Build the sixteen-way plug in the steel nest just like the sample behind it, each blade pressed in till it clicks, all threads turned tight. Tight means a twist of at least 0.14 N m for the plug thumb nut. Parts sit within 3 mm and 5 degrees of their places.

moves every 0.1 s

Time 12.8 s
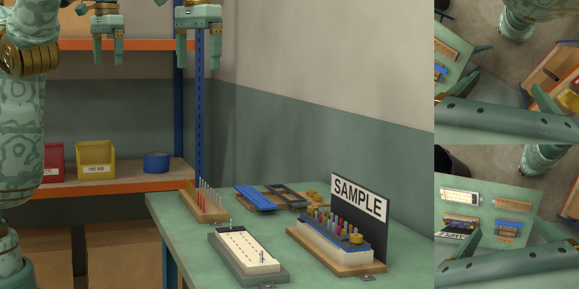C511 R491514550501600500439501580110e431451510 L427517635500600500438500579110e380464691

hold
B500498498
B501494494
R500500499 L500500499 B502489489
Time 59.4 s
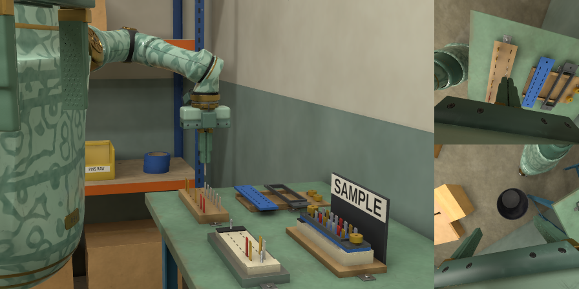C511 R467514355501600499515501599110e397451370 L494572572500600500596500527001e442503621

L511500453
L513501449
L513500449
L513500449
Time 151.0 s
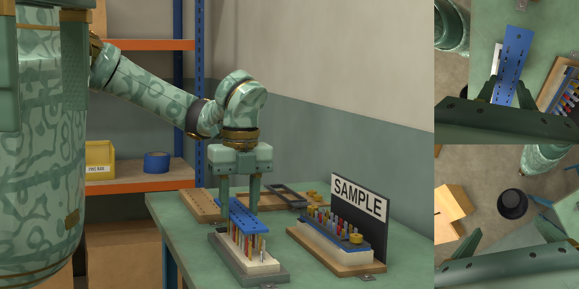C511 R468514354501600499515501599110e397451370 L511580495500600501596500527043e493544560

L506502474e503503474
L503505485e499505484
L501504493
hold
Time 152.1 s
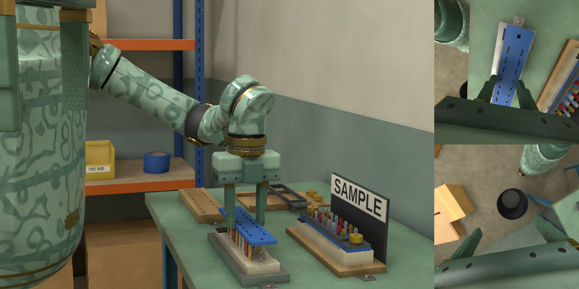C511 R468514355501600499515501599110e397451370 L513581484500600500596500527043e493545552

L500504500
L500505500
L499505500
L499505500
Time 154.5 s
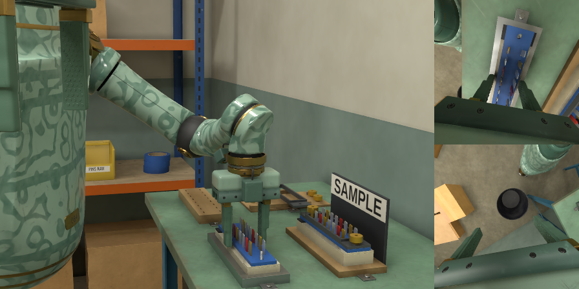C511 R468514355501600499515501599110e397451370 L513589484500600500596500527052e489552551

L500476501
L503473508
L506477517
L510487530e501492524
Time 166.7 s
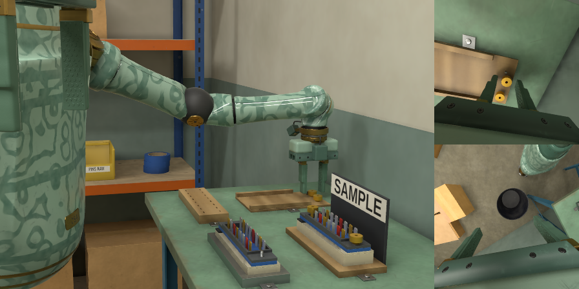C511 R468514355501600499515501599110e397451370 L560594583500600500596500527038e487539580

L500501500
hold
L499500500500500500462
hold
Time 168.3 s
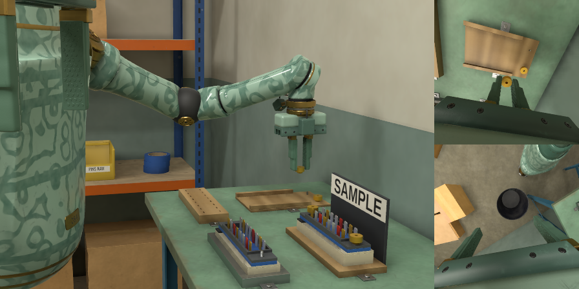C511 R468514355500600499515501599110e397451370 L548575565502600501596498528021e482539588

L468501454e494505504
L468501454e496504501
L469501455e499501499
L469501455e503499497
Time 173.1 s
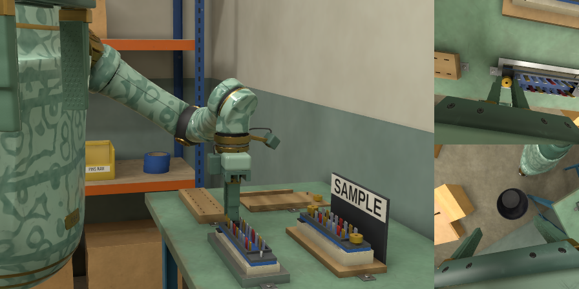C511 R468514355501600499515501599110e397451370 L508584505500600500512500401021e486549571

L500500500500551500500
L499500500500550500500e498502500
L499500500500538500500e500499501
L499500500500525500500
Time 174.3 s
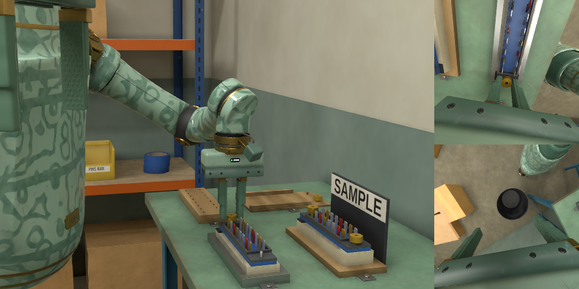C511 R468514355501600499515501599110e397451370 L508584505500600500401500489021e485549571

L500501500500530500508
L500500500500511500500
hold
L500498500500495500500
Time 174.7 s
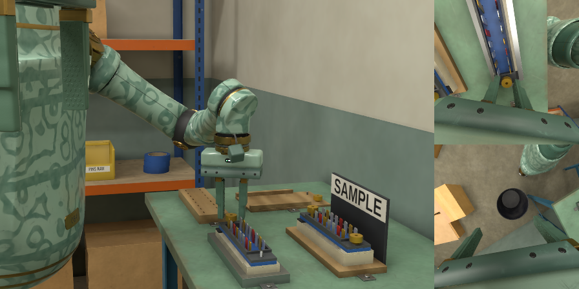C511 R468514355501600499515501599110e397451370 L508584505500600500401500517029e484551570

L500492500500474500500
L499487501500453500500e512479507
L499490501500445500500e510480507
L499496500500445500500e507484506
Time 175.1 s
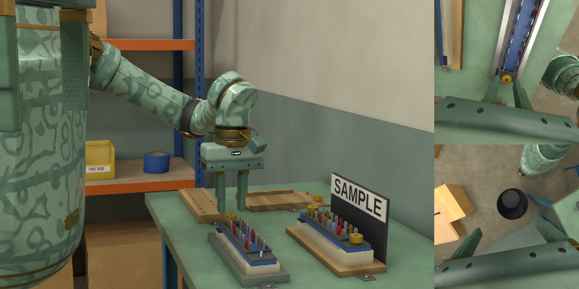C511 R468514355501600499515501599110e397451370 L508581505500600500405500469029e488544573

L500499500500444500500e505486505
L500500500500444500500
L500499500500445500500
L499499500500445500500
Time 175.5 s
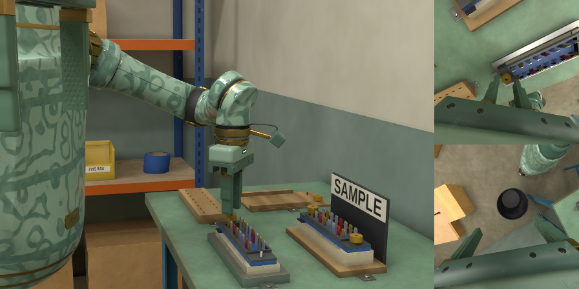C511 R468514355501600499515501599110e397451370 L508580505500600500469500405029e491537575

L499500501500445500500e503490504
L500500500500445500500
L500499500500445500500
L500499500500444500500e504489501
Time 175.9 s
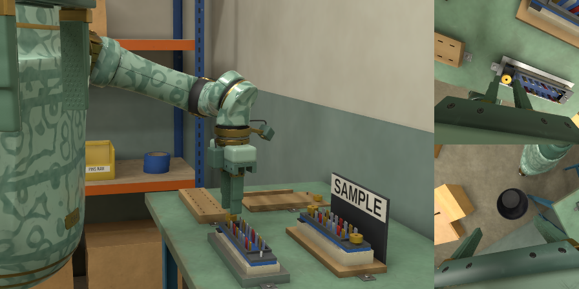C511 R468514355501600499515501599110e397451370 L508580505500600500550500414029e492532576

L499499500500444500500
L499499501500445500500
L500500501500445500500
L500500500500445500500e502492501
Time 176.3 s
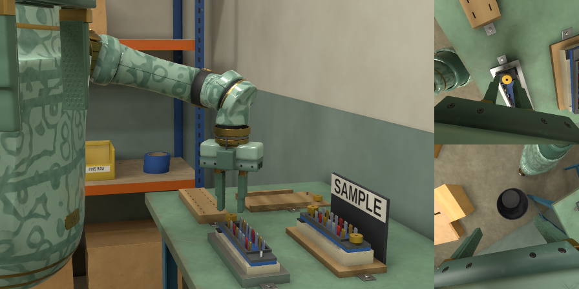C511 R468514355501600499515501599110e397451370 L508580505500600500598500480029e494527577

L499499500500445500500
L499500500500447500500
L500506500500456501500
L500511500500469501500
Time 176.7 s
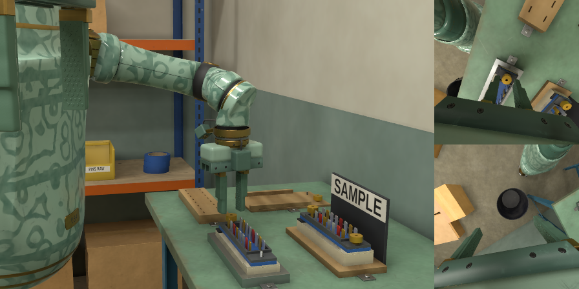C511 R468514355501600499515501599110e397451370 L508581505500600500584500554029e495524577

L499509500500483500500
hold
hold
hold
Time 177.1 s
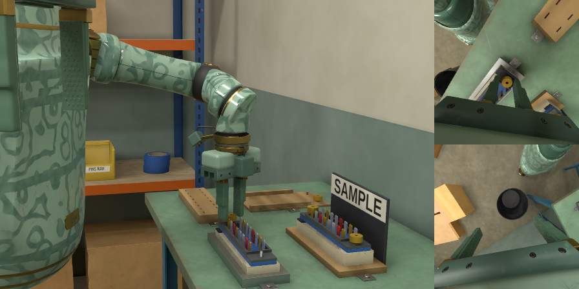C511 R468514355501600499515501599110e397451370 L508584505500600500575500566029e495524577

L500500500500501500471
hold
L500499500500500500500
hold
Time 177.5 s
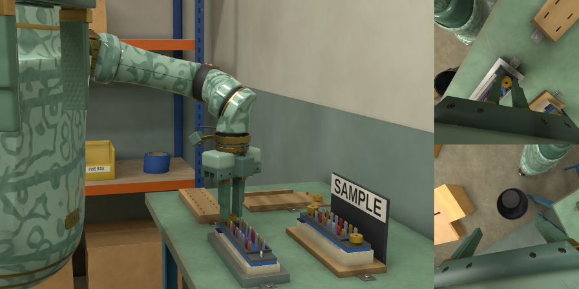C511 R468514355501600499515501599110e397451370 L508584505500600500576500565021e495524577

L500499500500513500500
L500499500500537500500
L500499500500553500500e497512500
L500499500500558500500
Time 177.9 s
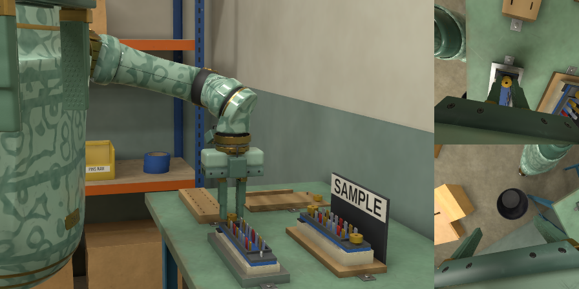C511 R468514355501600499515501599110e397451370 L508584505500600500597500524021e494527577

L500499500499559500500
L500500500499558500500
L500499500500558500500
L500499500500559500500
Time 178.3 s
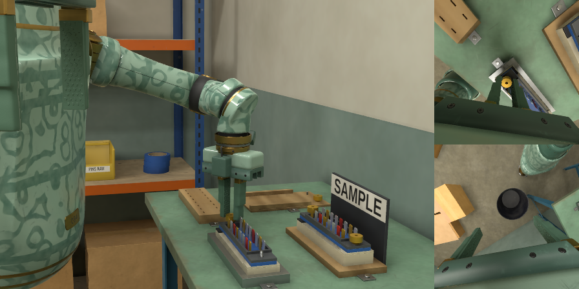C511 R468514355501600499515501599110e397451370 L508584505500600500580500440021e493531576

L499500500500559500500e495513499
L499499500499559499500
L499499500499559500500
L500499500500559500500
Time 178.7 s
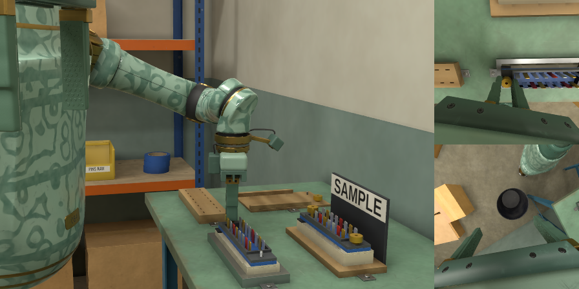C511 R468514355501600499515501599110e397451370 L508584505500600500491500400020e491536576

L500500500500559500500e495513497
L500500500500558500500
L499500501499559500500
L499500501499559500500
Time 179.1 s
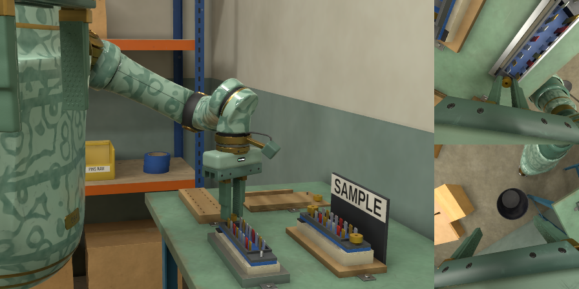C511 R468514354501600499515501599110e397451370 L508584505500600500424500435020e489541574

L499500501500559500500e494514495
L500500501500559500500
L500500501500546500510
L500500501500522500500
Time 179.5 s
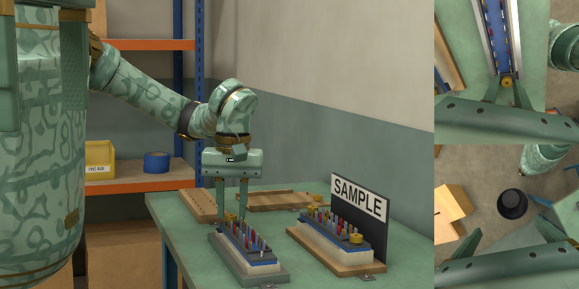C511 R468514355501600499515501599110e397451370 L508584505500600500401500515030e487546572

hold
hold
L500495500500486499500
L500489500500463499500
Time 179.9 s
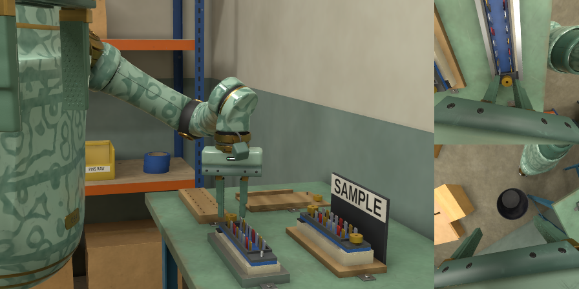C511 R468514355501600499515501599110e397451370 L508583505500600500400500500030e487546573

L499489500500448500500e509481505
L499494500500444501500e507485504
L499498500500444501500e505487504
L500499500500444500500
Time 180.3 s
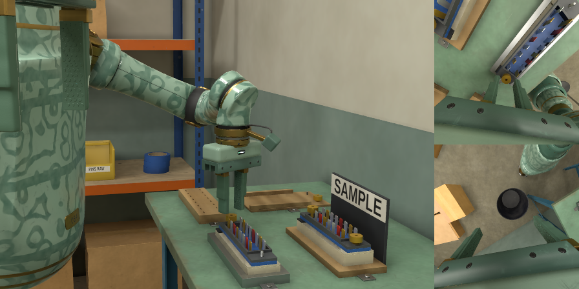C511 R468514354501600499515501599110e397451370 L508580505500600500434500425030e490538575

L500499501500444500500
L500500501500445500500
L500500500500445500500e504490502
L499499500500445500500
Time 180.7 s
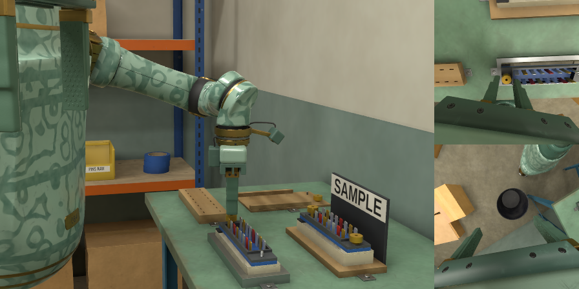C511 R468514355501600499515501599110e397451370 L508581505500600500500500400030e492533576

L499499500500445500500
L500499500500445500500
L500500500501445500500e503491500
L499500500501445500500
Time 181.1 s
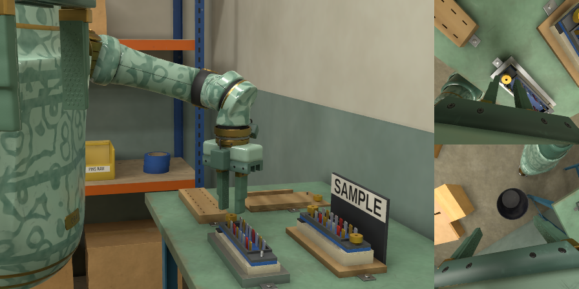C511 R468514355501600499515501599110e397451370 L508580505500600500581500442030e494528577

L499499500500445500500
L500499501500445500500
L500499500500444501500
L500499500500444500500e502492500
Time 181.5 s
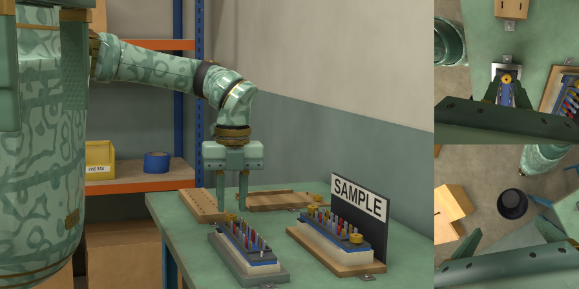C511 R468514355501600499515501599110e397451370 L508580505500600500598500522030e495522577

L499503500500451500500
L499510500500463500500
L500511501500476500500
hold
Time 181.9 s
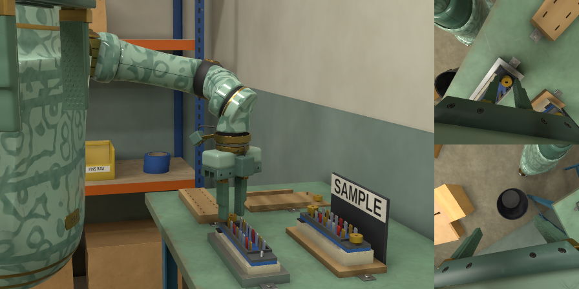C511 R468514355501600499515501599110e397451370 L508584505500600500576500565030e495522577

L500501500500498500500
hold
hold
L499499500500500500470
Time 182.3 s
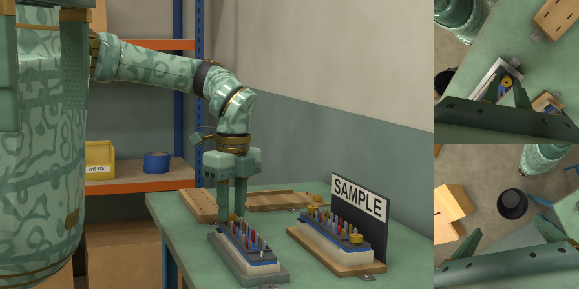C511 R468514355501600499515501599110e397451370 L508584505500600500575500566030e495522577

hold
hold
hold
L500500500500514500500
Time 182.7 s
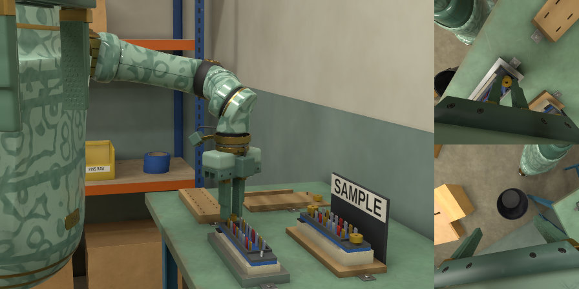C511 R468514355501600499515501599110e397451370 L508584505500600500577500564020e495522577

L500500500500537500500
L500500500499553500500
L500500500499559500500
L499500500500559500500
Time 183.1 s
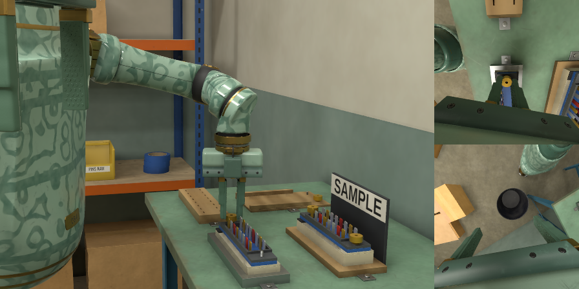C511 R468514355501600499515501599110e397451370 L508584505500600500599500490020e494525577

L500500500500559500500e497512498
L500500500500559500500
L500500500500559500500
L500500500499559500500
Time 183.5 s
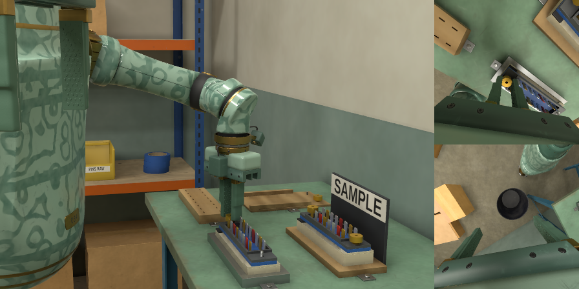C511 R468514355501600499515501599110e397451370 L508584505500600500555500416020e493530576

L500500500499559500500
L500500500499559499500
L500500500499559499500e495514498
L500500500500558500500
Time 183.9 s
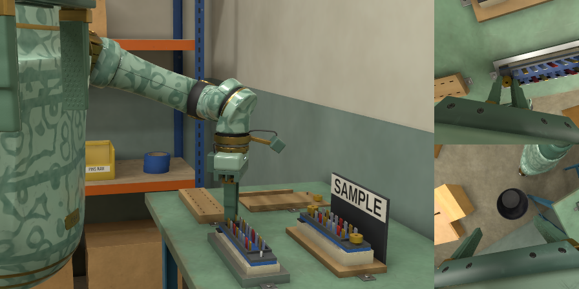C511 R468514355501600499515501599110e397451370 L508584505500600500469500405020e491534576

L500500500500559500500
L500500500499559500500
L500500500499559500500e494514497
L500500500500558500500
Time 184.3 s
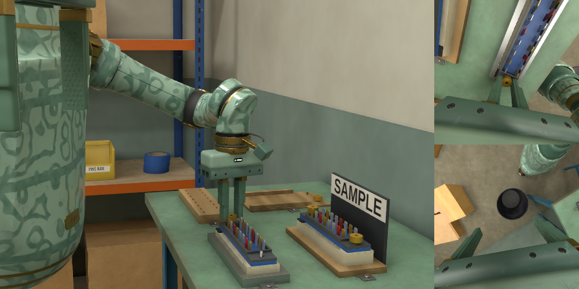C511 R468514355501600499515501599110e397451370 L508584505500600500407500464020e490540575

L500500500500558500500
L500500500500545500510
L500500500500522500500
hold
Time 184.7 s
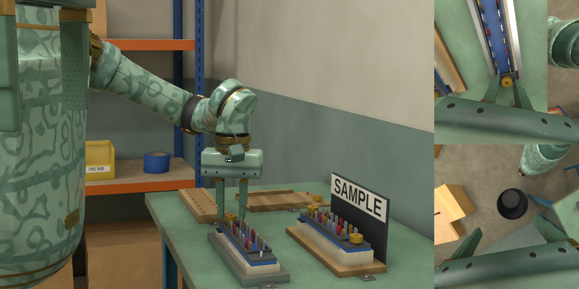C511 R468514355501600499515501599110e397451370 L508584505500600500401500516030e488543574

hold
L499496500499486500500
L499489500500462500500e506487503
L500488500500447500500
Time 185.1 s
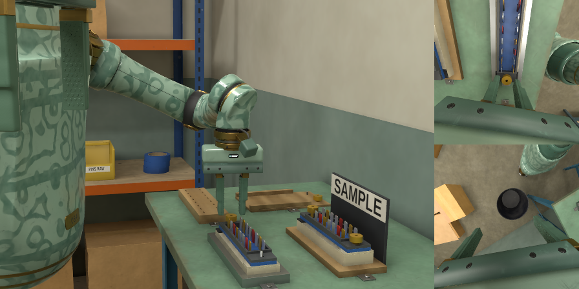C511 R468514355501600499515501599110e397451370 L508581505500600500402500480030e489540574

L500494500500444500500
L500498500500444500500
L499499500500444500500
L499500500500445500500e503490502
